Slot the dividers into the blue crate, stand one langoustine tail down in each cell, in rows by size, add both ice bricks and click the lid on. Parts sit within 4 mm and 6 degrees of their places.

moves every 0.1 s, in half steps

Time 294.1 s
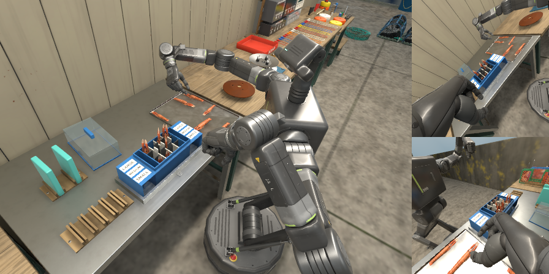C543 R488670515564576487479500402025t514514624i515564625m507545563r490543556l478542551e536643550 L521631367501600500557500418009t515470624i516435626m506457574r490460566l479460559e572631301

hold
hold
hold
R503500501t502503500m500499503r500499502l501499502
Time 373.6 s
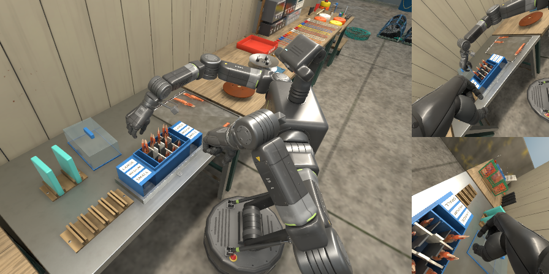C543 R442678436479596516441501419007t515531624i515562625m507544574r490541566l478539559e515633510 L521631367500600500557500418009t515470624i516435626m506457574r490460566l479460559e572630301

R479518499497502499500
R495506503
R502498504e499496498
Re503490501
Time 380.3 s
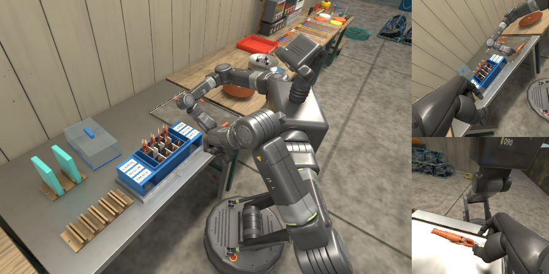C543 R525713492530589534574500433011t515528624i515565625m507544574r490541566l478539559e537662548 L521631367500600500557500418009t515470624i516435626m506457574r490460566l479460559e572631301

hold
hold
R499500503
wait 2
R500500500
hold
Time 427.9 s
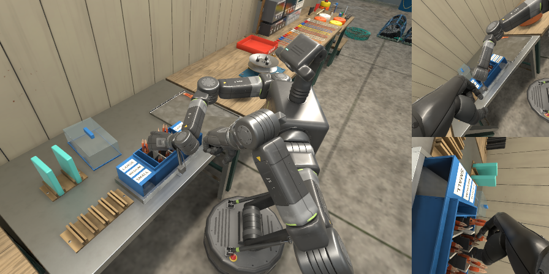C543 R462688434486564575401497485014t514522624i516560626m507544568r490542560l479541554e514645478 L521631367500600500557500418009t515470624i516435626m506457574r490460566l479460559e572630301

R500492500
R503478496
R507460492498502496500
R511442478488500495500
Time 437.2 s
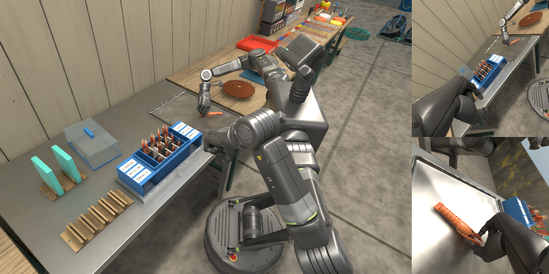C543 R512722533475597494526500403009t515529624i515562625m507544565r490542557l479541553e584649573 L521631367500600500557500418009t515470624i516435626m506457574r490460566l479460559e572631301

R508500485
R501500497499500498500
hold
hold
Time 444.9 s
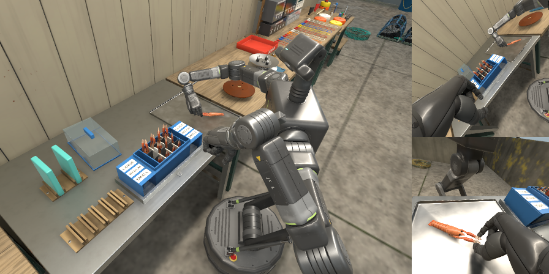C543 R510717530530595509527501404005t515533624i516560625m507544569r490541561l479540555e557662562 L521631367500600500557500418009t515470624i516435626m506457574r490460566l479460559e572631301

R524446508488500538500
R523446506489500539500
R521450505489500539500t500505499i501495499m500500499
R521450505489500539500t500506499i501494499r500501499
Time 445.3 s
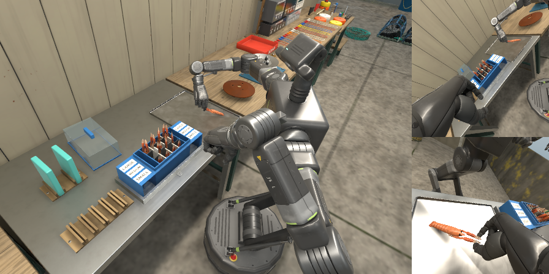C543 R513707531502600502527501404004t515533624i516560626m507544568r490541561l479540555e573655570 L521631367500600500557500418009t515470624i516435626m506457574r490460566l479460559e572631301

R521454505488500538500t501505499i501495499m500500498l500500499
R519456506488500538500t500504499i500496499m500500499
R519460506488500538500
R516462505489500539500m500500501l500500501
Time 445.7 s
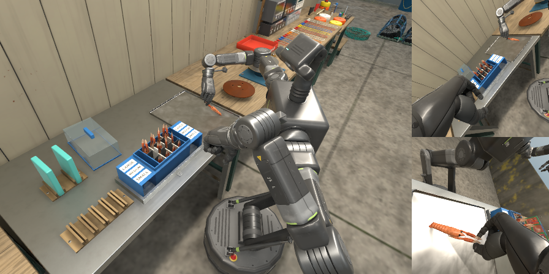C543 R516698532475597494527501404004t515532625i515560626m507544567r490542560l478540554e590647574 L521631367500600500557500418009t515470624i516435626m506457574r490460566l479460559e572631301

R516464505489500539500
R516466505489500539500t501505498i501495498
R516466505488500538500t501507498i501493498l501500500
R515466503489500539500t501506499i501495499e574462487
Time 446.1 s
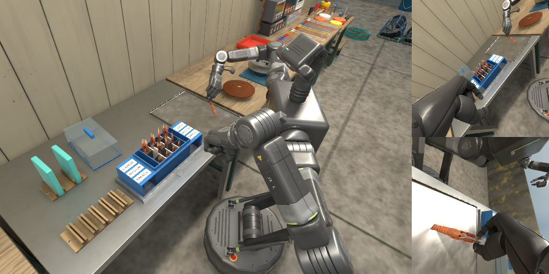C543 R519690533449585487527501404004t516533624i516560625m507544568r490542560l479540555e606636573 L522631367500600500557500418009t515470624i516435626m506457574r490460566l479460559e572631301

R513460504489500539500
R513452504489500539500
R512432505490500532500t500505499
R510410502491500527500
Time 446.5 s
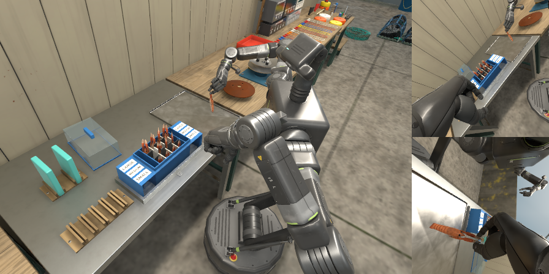C543 R521678534429568481526501403004t516533625i516560626m507544568r490542560l479540555e619631569 L522631367500600500557500418009t515470624i516435626m506457574r490460566l479460559e572631301

R500392496496498518500
R491392482
R469416453499500503500
R451446422497500504500
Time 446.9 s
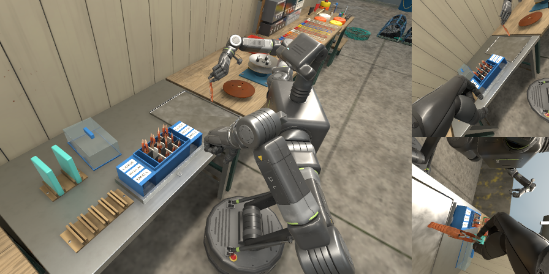C543 R518659527425563480527501404004t516533625i516560626m507544568r490542560l479540555e621631569 L522631367500600500557500418009t515470624i516435626m506457574r490460566l479460559e572630301

R440468405498500505500t501506498i501493498
R439476399498500505500t501507498m500500499l500500499
R439480399496500506500t501508498i501491498m500500498r499500499
R440482400496502506500i501491497r499500498l500501498
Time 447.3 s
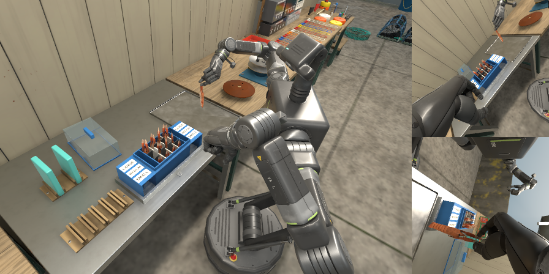C543 R506654507423560479527501404004t516533625i516560626m507544567r490542559l479540554e603638574 L521631367500600500557500418009t515470624i516435626m506457574r490460566l479460559e572630301

R443484401498512505500m500500498
R445484405498522505500
R452484415498532505500
R457486421500538504500
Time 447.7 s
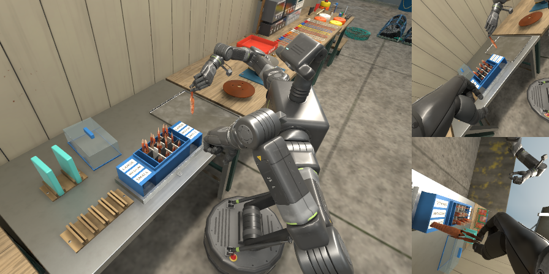C543 R495651489419558492510500401004t516533625i516559625m507544565r490542558l478541553e579646573 L521631367500600500557500418009t515470624i516435626m506457574r490460566l479460559e572631301

R460486426500542504500
R460488431501542506500
R460488431501542506500
R460488431500542504500
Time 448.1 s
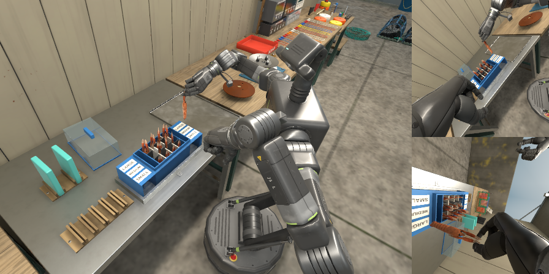C543 R488648475418555515482501402004t516533625i516559625m507544565r490542558l478541553e553648563 L521631367500600500557500418009t515470624i516435626m506457574r490460566l479460559e572630301

R458488431500542504500
R458488431502544504500
R458488431502542504500
R460488431502542504500
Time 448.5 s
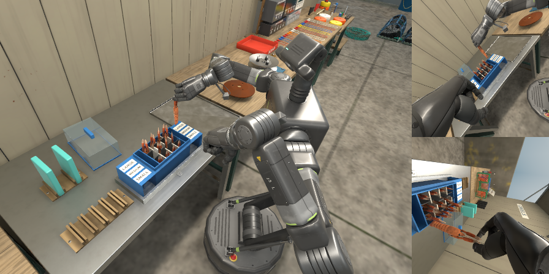C543 R479646461425554539454500411004t516533625i516559625m507544565r490542558l478541553e528644541 L521631367500600500557500418009t515470624i516435626m506457574r490460566l479460559e572630301

R459488433503542505500
R459488433505542504500
R459488433504542503500e456452374
R459488433504542503500e472430379
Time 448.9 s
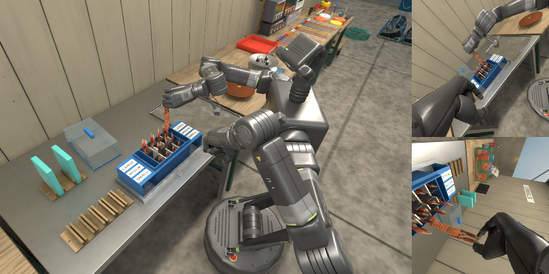C543 R471643448439551560430500428004t516533625i516559625m507544565r490542558l478541553e516637515 L521631367500600500557500418009t515470624i516435626m506457574r490460566l479460559e572630301

R459488433504540503500e488422380
R457488434504540503500e499426379
R457488432504540503500e510436369
R455492433504536503500e520448367
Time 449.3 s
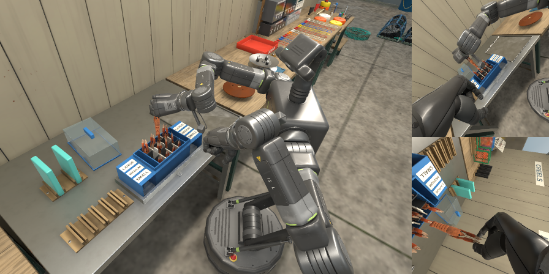C543 R463641434458548577413501451004t516533625i516559625m507544565r490542558l478541553e515622490 L521631367500600500557500418009t515470624i516435626m506457574r490460566l479460559e572630301

R461502441504526503500e521478391
R471508456501514502500e515500418
R485512479e507506456
R494504496500500500500e503502485
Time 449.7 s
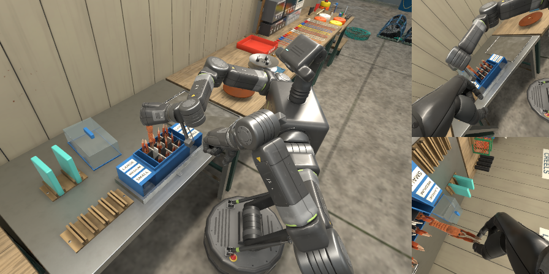C543 R458642425465547581408500460004t516533625i516559625m507544565r490542558l478541553e518619473 L521631367500600500557500418009t515470624i516435626m506457574r490460566l479460559e572630301

Rt501507498i501495499
Rt501506498i501496499m500500501r500500501l500499501
Rt501507498m500500502
R501498502r500500502l501499502
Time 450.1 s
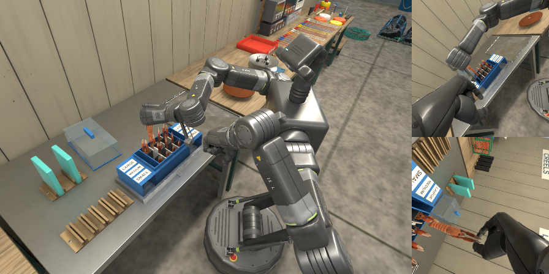C543 R458643426464547581408500460004t516533624i516560626m507544567r490542559l478540554e518619473 L521631367500600500557500418009t515470624i516435626m506457574r490460566l479460559e572630301

Rt500506499l501500501
hold
R503498505
hold
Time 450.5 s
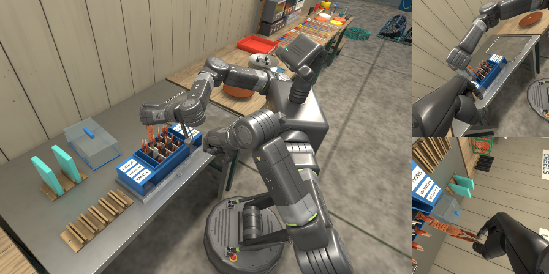C543 R458642426464547581409500460004t516533625i516560626m507544567r490542560l479540554e518619473 L521631367500600500557500418009t515470624i516435626m506457574r490460566l479460559e572630301

hold
hold
R501520502498500501500
R501546502496500502500
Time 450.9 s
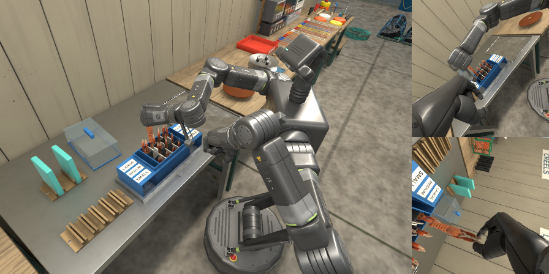C543 R458645426464547581409500460004t516533625i516560626m507544567r490542560l479540554e517620473 L521631367500600500557500418009t515470624i516435626m506457574r490460566l479460559e572630301

R502568504
R502576504496500500500
R501582502
R501584502
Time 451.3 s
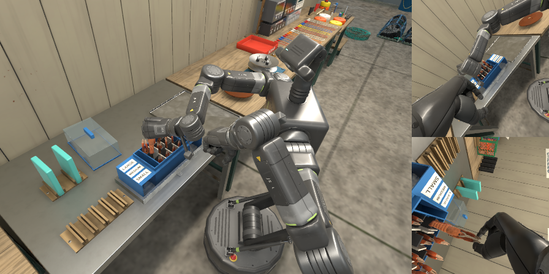C543 R458661426464549579408499460004t516533625i516560626m507544567r490542560l479540554e515629474 L521631367500600500557500418009t515470624i516435626m506457574r490460566l479460559e572630301

R503584501e495558494
R503584501e495574496
R501584502e498582492
R502578504e502578495
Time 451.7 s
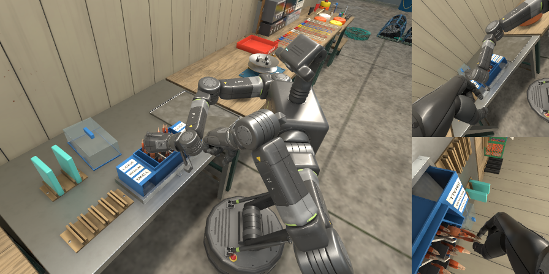C543 R458679426464549580408499460004t516533625i516560626m507544567r490542560l479540554e514643474 L521631367500600500557500418009t515470624i516435626m506457574r490460566l479460559e572630301

R502564504e505564497
R502548504e505548493
R501524502e504522494
hold
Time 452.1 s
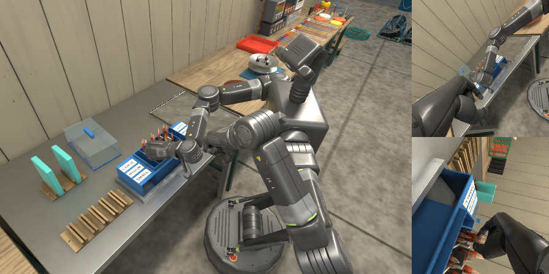C543 R458688426464549580408499460004t516533625i516560626m507544567r490542560l479540554e515653474 L521631367500600500557500418009t515470624i516435626m506457574r490460566l479460559e572630301

hold
hold
hold
hold
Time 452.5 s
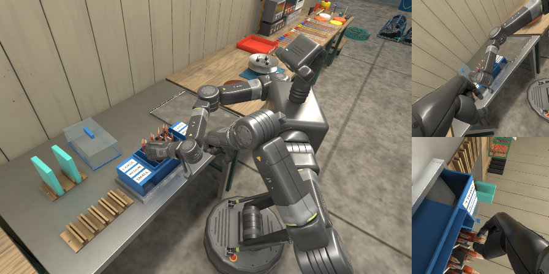C543 R458687426464549579408499460004t516533625i516560626m507544567r490542560l479540554e515653474 L521631367500600500557500418009t515470624i516435626m506457574r490460566l479460559e572630301

hold
R502498504
hold
hold
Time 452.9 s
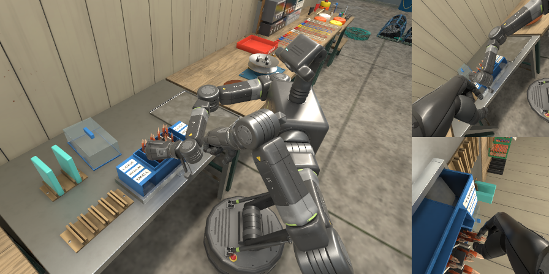C543 R458687426464549579408499460004t516533625i516560626m507544567r490542560l479540554e515653474 L521631367500600500557500418009t515470624i516435626m506457574r490460566l479460559e572630301

hold
R501500502
R501502502501500502500
R501504502
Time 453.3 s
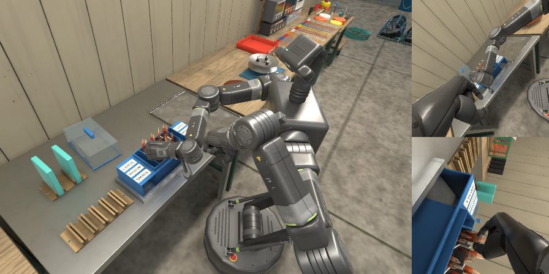C543 R458688426464548580409498460004t516533625i516560626m507544567r490542560l479540554e515653474 L521631367500600500557500418009t515470624i516435626m506457574r490460566l479460559e572630301

Re504512494
R501502502
hold
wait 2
Rt500496500i500499500l501500500
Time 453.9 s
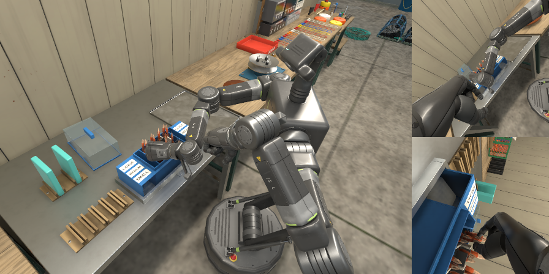C543 R458688426464548580408498460004t516533625i516560626m507544567r490542560l479540554e515655474 L521631367500600500557500418009t515470624i516435626m506457574r490460566l479460559e572630301

R501498502t501497500i500499500
Rt501497500i500499500
Rt501496500
Rt501495500
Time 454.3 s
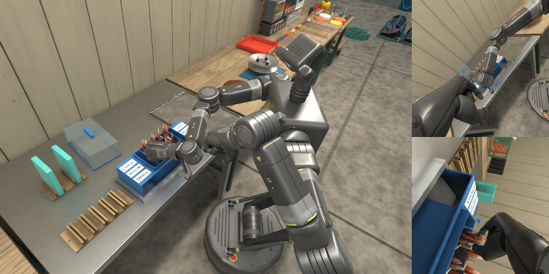C543 R458688426464548580408498460008t516529625i516560626m507544567r490542560l479540555e515655474 L521631367500600500557500418009t515470624i516435626m506457574r490460566l479460559e572630301

Rt499495500i500501500
Rt498496500i500501500
Rt498496500
hold
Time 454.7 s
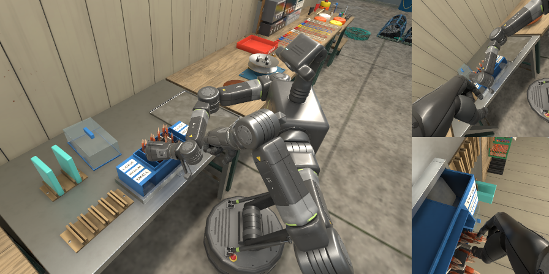C543 R458688426464548580409498460014t515524625i516561626m507544567r490542560l479540555e515655474 L521631367500600500557500418009t515470624i516435626m506457574r490460566l479460559e572630301

hold
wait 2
R498498501
hold
R498498501
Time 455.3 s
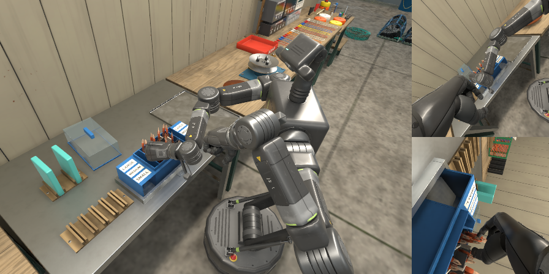C543 R458688426464548580408498460015t515522625i516561626m507544567r490542560l479540555e515655474 L521631367500600500557500418009t515470624i516435626m506457574r490460566l479460559e572630301

R498498501
R496498500
hold
R497498499
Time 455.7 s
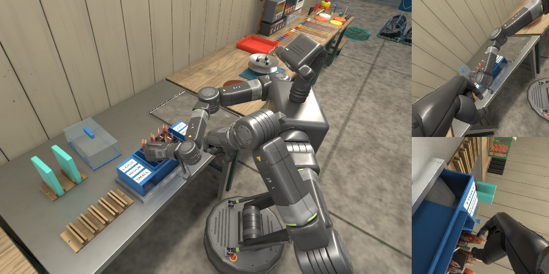C543 R457688425464548580409498460015t515522625i516561626m507544567r490542560l479540555e515655473 L521631367500600500557500418009t515470624i516435626m506457574r490460566l479460559e572630301

R498498501
R501494502
R503476501499500498500
R504458495495500496500
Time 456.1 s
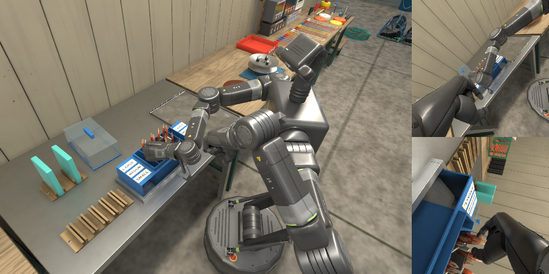C543 R457687425464549580409499460015t515522625i516561626m507544567r490542560l479540555e515654473 L521631367500600500557500418009t515470624i516435626m506457574r490460566l479460559e572630301

R508448489485500492500
R512450485473500487500e495468507
R515452486468500485500e493458513
R515456486469500484500e495456512
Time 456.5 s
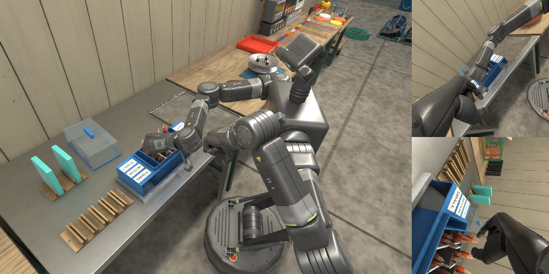C543 R459678422469563571408500460015t515522625i516561626m507544567r490542560l479540555e514647475 L521631367500600500557500418009t515470624i516435626m506457574r490460566l479460559e572630301

R513462486476500488500e497464504
R510472488482500491500e499474503
R506484495488500495500
hold
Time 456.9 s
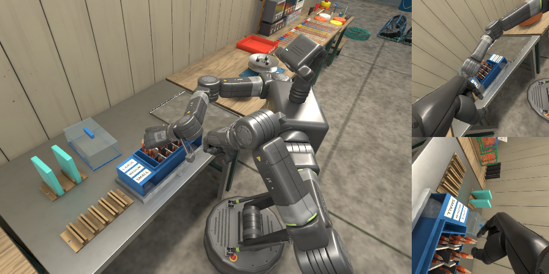C543 R461672419473574561409500460015t515522625i516561626m507544567r490542560l479540555e514642476 L521631367500600500557500418009t515470624i516435626m506457574r490460566l479460559e572630301

hold
hold
R501498502
hold
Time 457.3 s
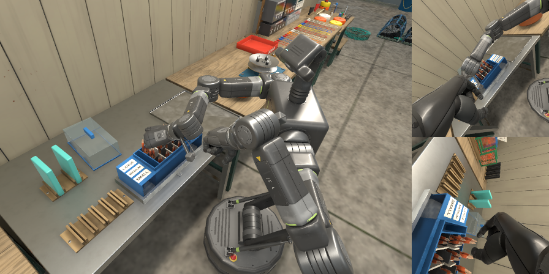C543 R461672419473575561408500460015t515522625i516561626m507544567r490542560l479540555e514642476 L521631367500600500557500418009t515470624i516435626m506457574r490460566l479460559e572630301

hold
R487504522497500499500t500506499i499505499m499500503r500499503l500499502e497486515
R471508544491500496500e494474546
R451512572480500492500e492478576
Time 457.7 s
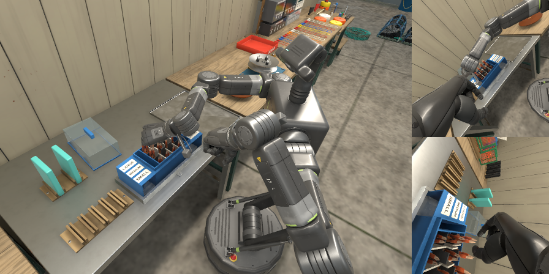C543 R457674424475577558409501460012t515527624i515564625m506544570r490541563l479539556e513639481 L521631367500600500557500418009t515470624i516435626m506457574r490460566l479460559e572630301

R440514585471500488500m500500502r500500502l500500502e494500590
R434518594466500486500m500500502r500500502e498520598
R433520597463500485500i500501500m500500502r500500502l500500502
R435518594465500484500m500500502r500500502
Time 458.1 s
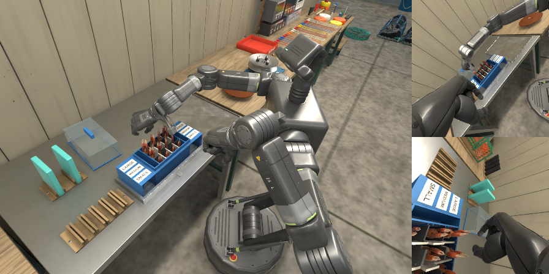C543 R444678442483591538409500460012t515528624i515566625m506544572r490541565l478539558e512642500 L521631367500600500557500418009t515470624i516435626m506457574r490460566l479460559e572630301

R436516591468500485500m500500502l501500501
R449514571478500491500r500499501
R466510551487500496500
R484504526
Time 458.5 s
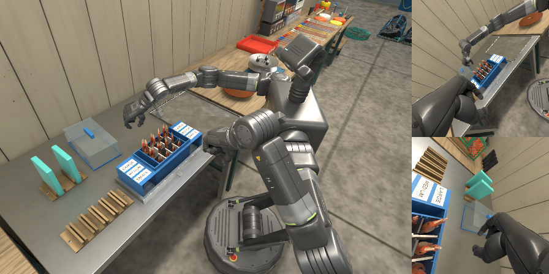C543 R435681454490596524409501460012t515528624i515566625m506544574r490540566l479539559e514646510 L521631367500600500557500418009t515470624i516435626m506457574r490460566l479460559e572630301

R497500511
hold
hold
hold
hold
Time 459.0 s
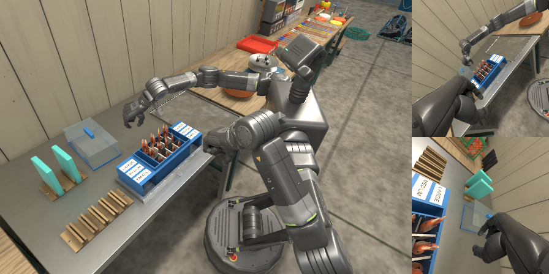C543 R434682455490596525409500459012t515528624i515566625m506544574r490540566l479539559e514647510 L521631367500600500557500418009t515470624i516435626m506457574r490460566l479460559e572630301

R512496523498502501500t500499500i499501500
R523494545497506499500
R537492573495516498500i500501500e522500570
R546490586489524497500e529500579
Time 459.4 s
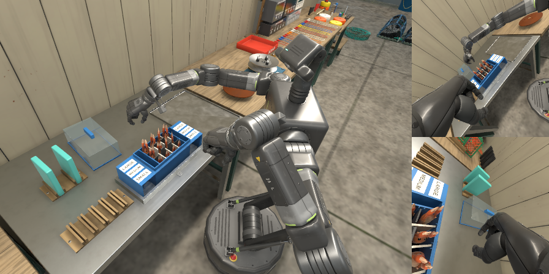C543 R438681462491597523407500464014t515527624i515567625m506544574r490540566l479539559e517647519 L521631367500600500557500418009t515470624i516435626m506457574r490460566l479460559e572630301

R551490600487530497500e538504588
R551492600487532496500e543508584
R551490600489532497500e544504578
R550490598489532497500
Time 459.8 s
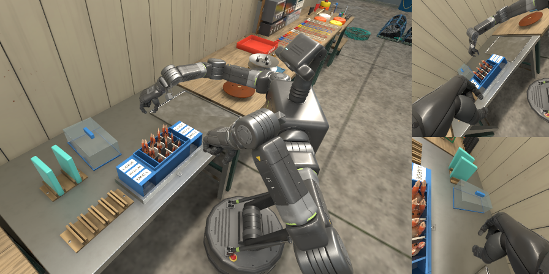C543 R449679482497599516401499485014t515527624i515567625m506544574r490540566l479539559e525648536 L521631367500600500557500418009t515470624i516435626m506457574r490460566l479460559e572631301

R551490600487532497500
R553490599487532497500
R554490601488532499500
R551490600489532501500
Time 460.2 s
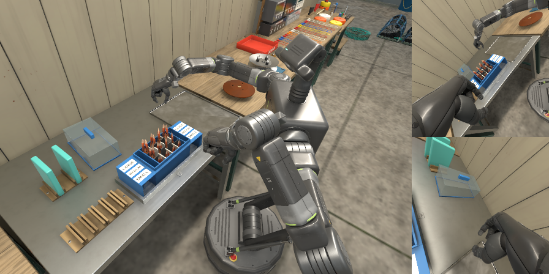C543 R459678502500600507400500508014t515527624i515567625m506544574r490540566l479539559e538650551 L521631367500600500557500418009t515470624i516435626m506457574r490460566l479460559e572631301

R549492596487530502500e570496558
R546492591489526501500e573494555
R540494574493518499500e558494540
R529496553e543496527
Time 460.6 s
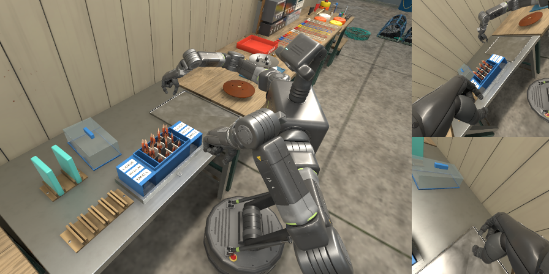C543 R469676519500600500403500526014t515527624i515567625m506544574r490540566l479539559e551649562 L521631367500600500557500418009t515470624i516435626m506457574r490460566l479460559e572631301

R514496527500502500500
R503498510
R498498501500500500500
hold
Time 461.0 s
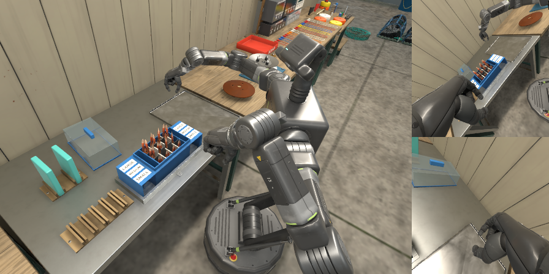C543 R470676523500600500404500527014t515527624i515567625m506544574r490540566l479539559e555649564 L521631367500600500557500418009t515470624i516435626m506457574r490460566l479460559e572631301

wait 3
R500500500
hold
hold
R500494500 L501494502
R502480499e496508493 L503480501e509476500
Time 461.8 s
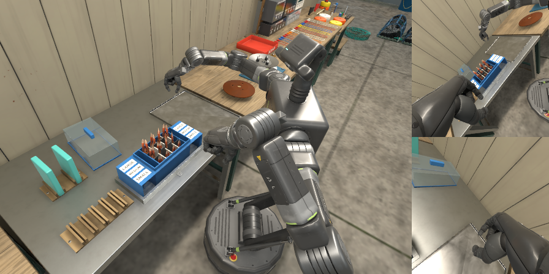C543 R470675523500600500404500527014t515527624i515567625m506544574r490540566l479539559e554649563 L521630367500600500557500418009t515470624i516435626m506457574r490460566l479460559e572630301

R500462500e494506488 L503462501e515454499
R500448500e492496484 L500448500e521436501
R501448502e492492484 L500448500e519434502
R500450500e492488484 L500448500e519434502
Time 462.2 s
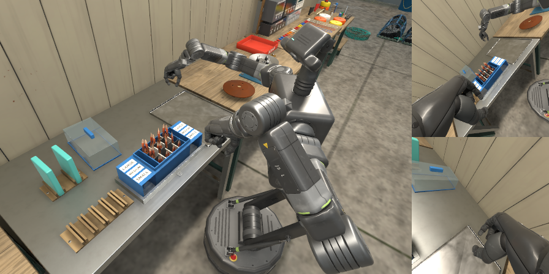C543 R470665523500600500404500527014t515527624i515567625m506544574r490540566l479539559e552648561 L522620367500600500557500418009t515470624i516435626m506457574r490460566l479460559e575619301

R498456501e494486483 L499452503e516438501
R498466501e496488484 L496464502e511450499
R500482500e497502486 L498480501e508470498
Re497510490 Le506488499
